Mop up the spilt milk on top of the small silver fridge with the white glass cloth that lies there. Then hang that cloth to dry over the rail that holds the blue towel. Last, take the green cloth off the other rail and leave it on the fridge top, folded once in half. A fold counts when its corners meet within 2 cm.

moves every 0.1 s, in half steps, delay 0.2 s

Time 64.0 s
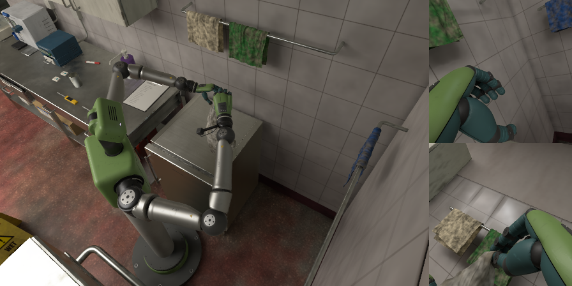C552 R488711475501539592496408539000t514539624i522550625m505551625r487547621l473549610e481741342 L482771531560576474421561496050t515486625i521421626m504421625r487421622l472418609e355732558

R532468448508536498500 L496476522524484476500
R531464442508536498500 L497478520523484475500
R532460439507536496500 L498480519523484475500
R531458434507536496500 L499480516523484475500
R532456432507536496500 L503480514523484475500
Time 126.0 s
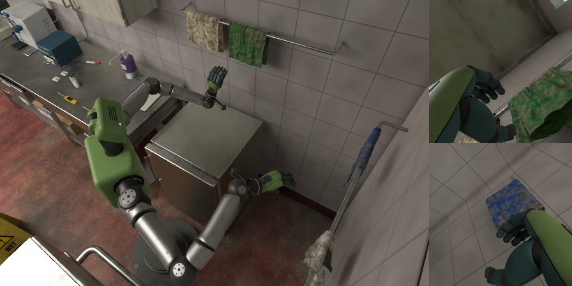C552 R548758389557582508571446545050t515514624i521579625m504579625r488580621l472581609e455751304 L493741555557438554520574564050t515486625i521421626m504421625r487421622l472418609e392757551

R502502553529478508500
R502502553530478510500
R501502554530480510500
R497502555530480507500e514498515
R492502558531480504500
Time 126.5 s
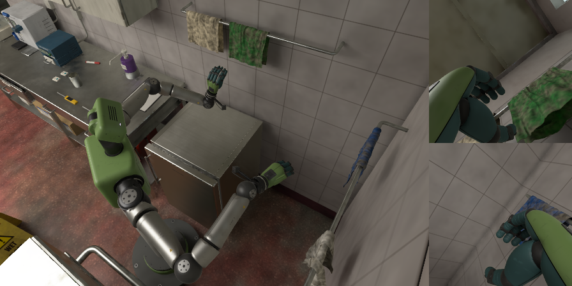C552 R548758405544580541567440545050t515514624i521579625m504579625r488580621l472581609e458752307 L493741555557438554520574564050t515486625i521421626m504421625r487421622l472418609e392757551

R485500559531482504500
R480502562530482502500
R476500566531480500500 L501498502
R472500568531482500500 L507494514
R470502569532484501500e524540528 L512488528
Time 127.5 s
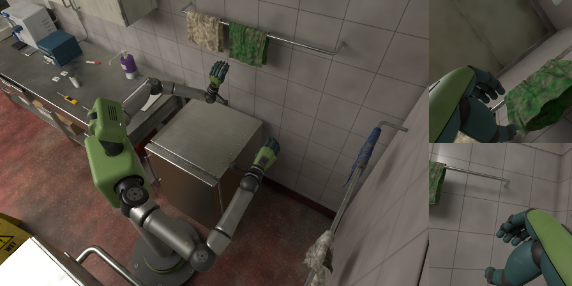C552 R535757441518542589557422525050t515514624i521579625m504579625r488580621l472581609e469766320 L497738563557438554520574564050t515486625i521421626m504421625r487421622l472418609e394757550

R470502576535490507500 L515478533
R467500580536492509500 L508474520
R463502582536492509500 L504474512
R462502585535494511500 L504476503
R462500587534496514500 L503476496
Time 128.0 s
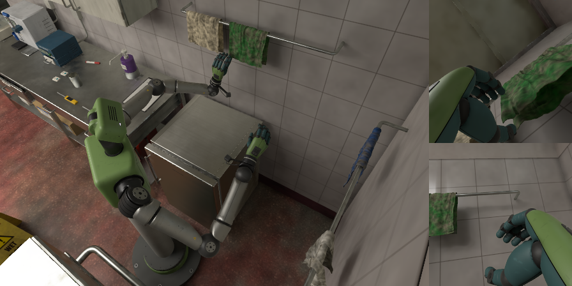C552 R526756462508512599561421505050t515514624i521579625m504579625r488580621l472581609e471795340 L501731571557438554520574564050t515486625i521421626m504421625r487421622l472418609e398757547

R459502591534498514500 L503480492
R460500588532500515500 L502488486
R466500574525502514500 L503494480
R476500550516502510500 L504496482
R486500530512500505500 L506498486
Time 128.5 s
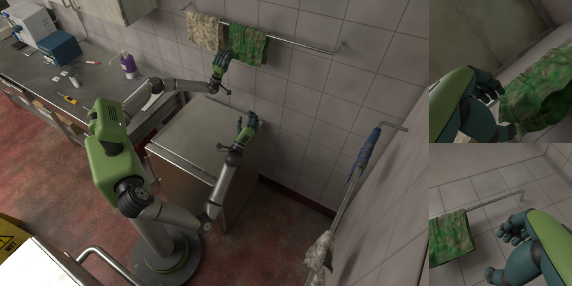C552 R516755485506482598571431483050t515514624i521579625m504579625r488580621l472581609e461817373 L501727569557438554519574564050t515486625i521421626m504421625r487421622l472418609e397754548

R495500512 L503500492
hold
hold
hold
hold
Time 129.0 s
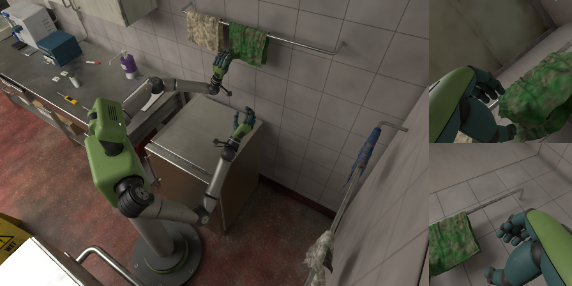C552 R513754490507475597573435478050t515514624i521579625m504579625r488580621l472581609e457820383 L502726566557438554519574564050t515486625i521421626m504421625r487421622l472418609e398754547

R500500500
hold
hold
hold
L504500498t500497500i500503500m500503500r500503500l500504500
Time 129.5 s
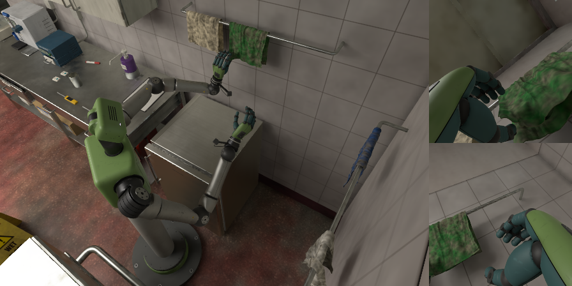C552 R513755490507476597573435478050t515514624i521579625m504579625r488580621l472581609e457820383 L502726566557438554520574564050t515486625i521421626m504421625r487421622l472418609e398754547

L505498497t500495500i500505500m500505500r500505500l500506500
L507498496t500495500i500505500m500505500r500505500l500506500
L505500497t500495500i500505500m500505500r500506500l500506500
L504500495t500495500i500506500m500505500r500506500l501506500
L504500495t500496500i500506500m500505500r500506500l501506500
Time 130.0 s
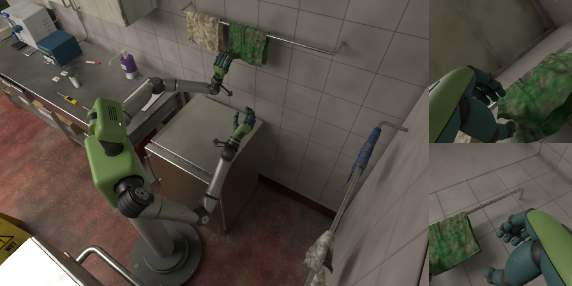C552 R513755490507476597573435478050t515514624i521579625m504579625r488580621l472581609e457820383 L503726566557438554520574564040t515481625i521426626m504426625r487426622l472425609e399754547

Lt500495500i500506500m500505500r500506500l500505500
Lt500495500i500506500m500505500r500506500l500505500
Lt500495500i500506500m500505500r500506500l500505500
Lt500494500i500506500m500505500r500506500l500505500
Lt500494500i500506500m500505500r500506500l500504500
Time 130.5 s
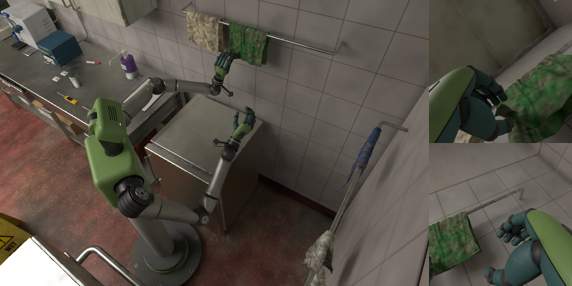C552 R513755490507476597573435478050t515514624i521579625m504579625r488580621l472581609e457820383 L504726565557438554520574564025t515474625i521435626m504433625r487435622l472433609e399754546

Lt500495500i500506500m500505500r500506500l500504500
Lt500494500i500506500m500505500r500506500l500504500
Lt500494500i500506500m500505500r500506500l500504500
Lt500494500i500506500m500505500r500506500l500504500
Lt500494500i500507500m500505500r500506499l500505500
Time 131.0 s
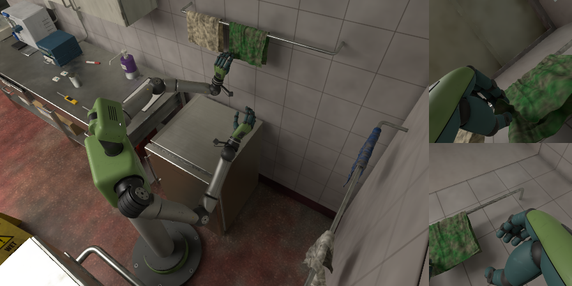C552 R513755490507476597573435478050t515514624i521579625m504579625r488580621l472581609e457820383 L504726565557438554520574564009t515466625i521444626m504441626r487444622l472440609e399754546

Lt499494500i500507499m500506500r500506499l500505500
Lt499493499m500506499l500505500
Lt500492499m500506499l500505500
Li499503499m500503500l501505500
Lt502484494i498509497m500503498
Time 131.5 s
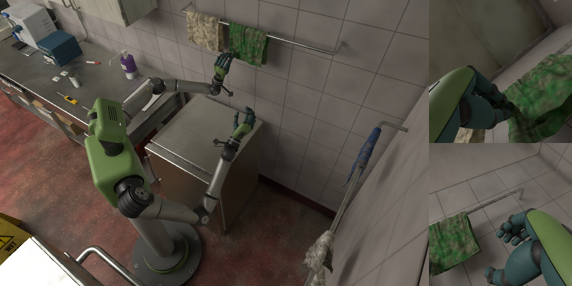C552 R513755490507476597573435478050t515514624i521579625m504579625r488580621l472581609e457820383 L504726565557438554520574564000t514461625i522449626m504449625r487452621l472447609e399754546

Lt503472487i497517493m501507496
Lt505463480i497522490m501510494
Lt505464481
Li494519491
Li496520490
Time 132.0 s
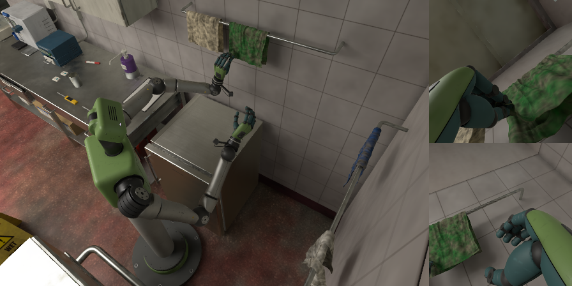C552 R513755490507476597573435478050t515514624i521579625m504579625r488580621l472581609e457820383 L504726565557438554520574564000t514457625i523449626m504451625r487453621l473451609e399754546

Li496521490
hold
hold
L497496495495502503500
L492494488490506507500e476480515
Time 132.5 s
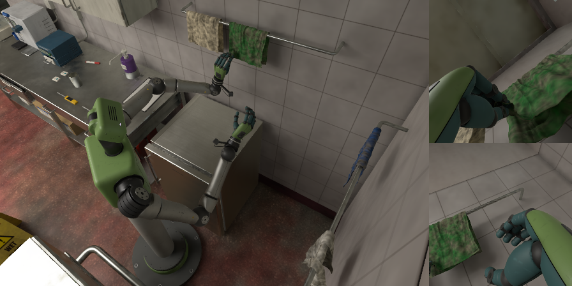C552 R513755490507476597573435478050t515514624i521579625m504579625r488580621l472581609e457820383 L504726565557438554520574564000t514457625i522449626m504451625r487453621l473451609e399754546

L485490479487508514500
L481486472482512518500
L476484467479514520500
L475484464477514521500
L475484464475516522500
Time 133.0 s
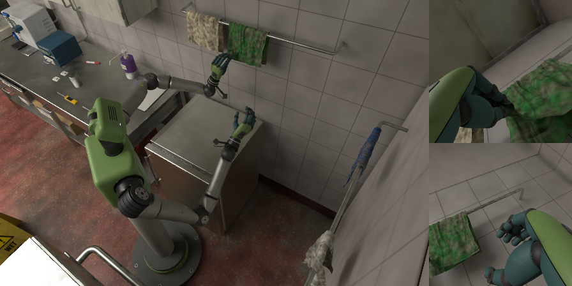C552 R513755490507476597573435479050t515514624i521579625m504579625r488580621l472581609e457820383 L500724559569454556514585551000t514457625i522449626m504450625r487453621l473451609e388748553

L475482465475516522500e446472517
L475480465475516522500
L477480464477516521500
L476474467477516521500
L478470471477516521500
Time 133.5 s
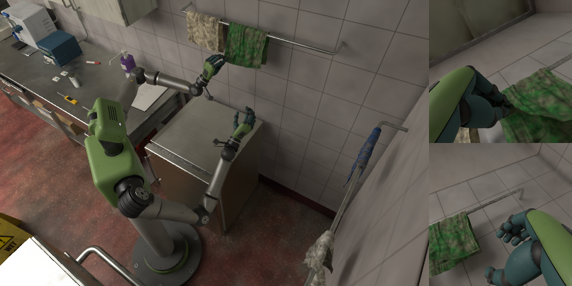C552 R513755490507476597573435478050t515514624i521579625m504579625r488580621l472581609e457820383 L494720550582480553503595531000t514457624i522449626m504450625r487453621l473451609e376742556

L480464470476518519500
L481464472475518517500e464470500
L479460473475518517500e463466499
L481458472476518519500
L482460473476516519500
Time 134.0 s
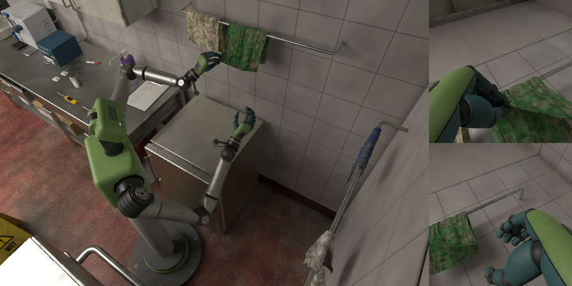C552 R513755490507476597573435478050t515514624i521579625m504579625r488580621l472581609e457820383 L489712541591507540488599510000t514457624i522449626m504450625r487453621l473451609e364736558

L483466475479516515500
L486474482483512511500
L492482488488508508500
L497492495
hold
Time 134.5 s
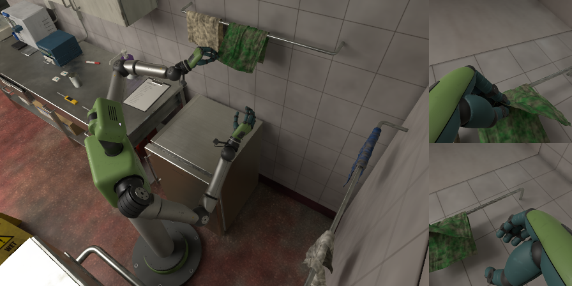C552 R513755490507476597573435478050t515514624i521579625m504579625r488580621l472581609e457820383 L485704534593527524474596494000t514457624i522449626m504450625r487453621l473451609e356728557

hold
L500500500
hold
hold
hold
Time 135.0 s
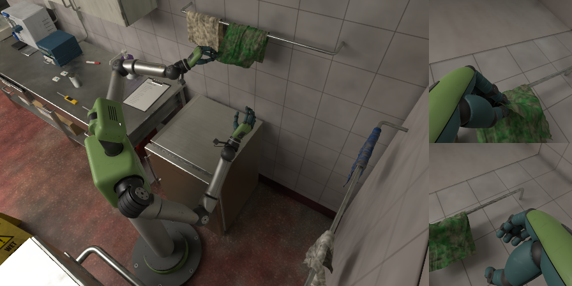C552 R513755490507476597573435478050t515514624i521579625m504579625r488580621l472581609e457820383 L484704534593527524473596494000t514457624i522449626m504450625r487453621l473451609e356728557

hold
hold
hold
hold
hold
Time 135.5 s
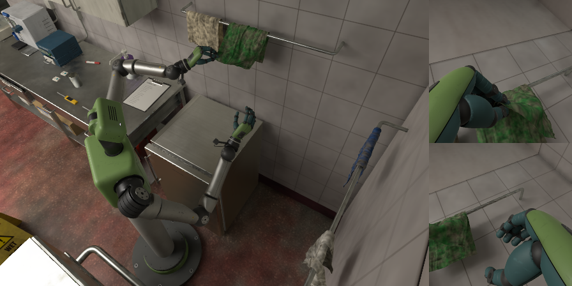C552 R513755490507476597573435478050t515514624i521579625m504579625r488580621l472581609e457820383 L484704534593527524473596494000t514457624i522449626m504450625r487453621l473451609e356728557

hold
hold
hold
R495498516504500500500 L498500492
R489494531508502498500 L497500486
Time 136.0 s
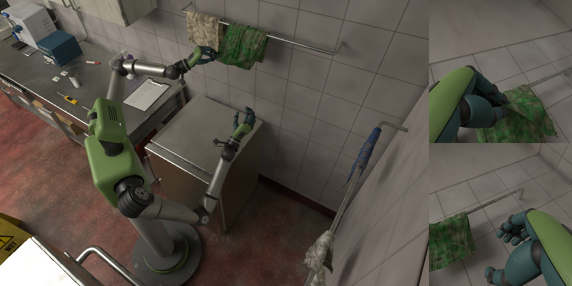C552 R513755490507476597573435478050t515514624i521579625m504579625r488580621l472581609e457820383 L484704534593527524473596494000t514457624i522449626m504450625r487453621l473451609e356728557

R484488544511504499500 L495502482
R481488550513504498500 L494502480
R480488553514502497500 L494500480
R481488555514502497500 L496500479e502488495
R481488555513504500500 L496500479
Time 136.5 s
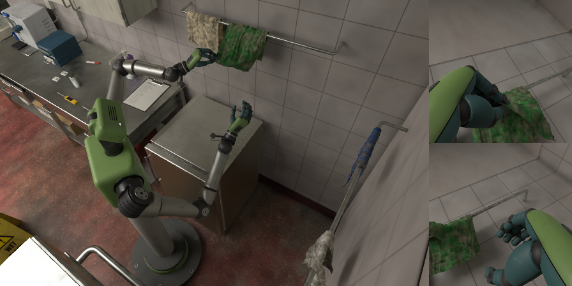C552 R509752502509465593571436470050t515514624i521579625m504579625r488580621l472581609e457817394 L483704529593527523473596494000t514457624i522449626m504450625r487453621l473451609e357727556

R481486555513504500500e499474555 L494502480
R481486555514502497500e510462551 L496502479
R482488552513502498500e515456546 L496500479
R484490544511502499500e512458541 L497500481
R490492532508502498500e509466531 L497500486
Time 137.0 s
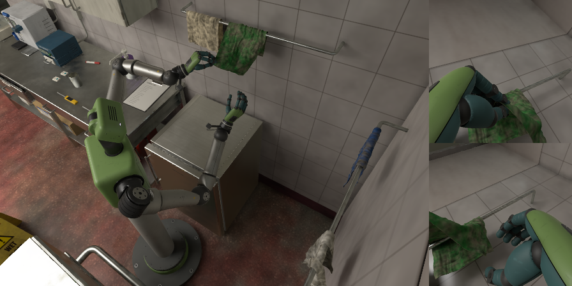C552 R504748515510454588569440461050t515514624i521579625m504579625r488580621l472581609e458811406 L482704524593527524474596494000t514457624i522449626m504450625r487453621l473451609e358725556

R496496518504502500500e505480518 L498500492
hold
hold
hold
hold
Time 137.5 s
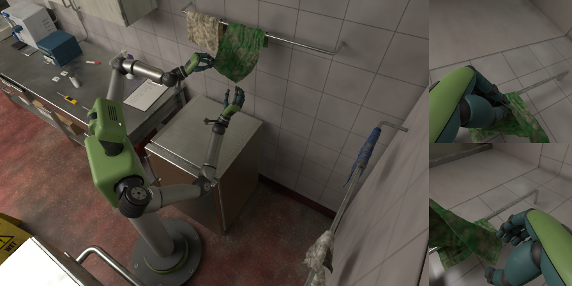C552 R502746521511450586569442457050t515514624i521579625m504579625r488580621l472581609e460803413 L482704522593527524474596494000t514457624i522449626m504450625r487453621l473451609e358724555

hold
hold
hold
hold
hold
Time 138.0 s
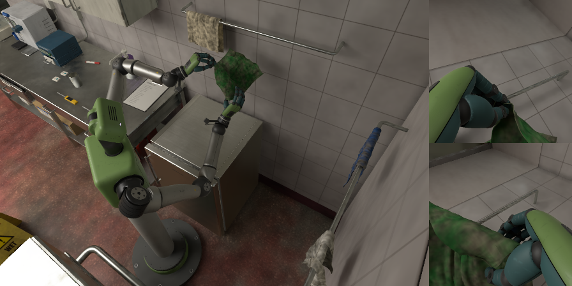C552 R502746521511450586569442457050t515514624i521579625m504579625r488580621l472581609e460803413 L482704522593527523474596494000t514457624i522449626m504450625r487453621l473451609e358724555

hold
hold
hold
hold
hold
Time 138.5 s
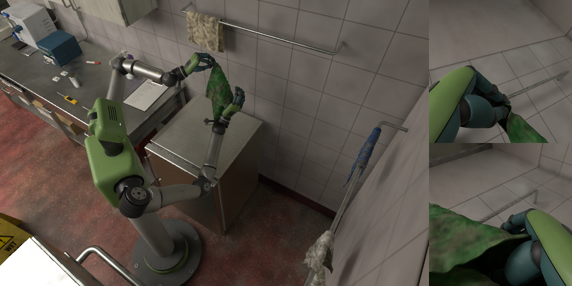C552 R502746521511450586569442457050t515514624i521579625m504579625r488580621l472581609e460803413 L482704522593527523474596494000t514457624i522449626m504450625r487453621l473451609e358724555

hold
hold
hold
hold
hold
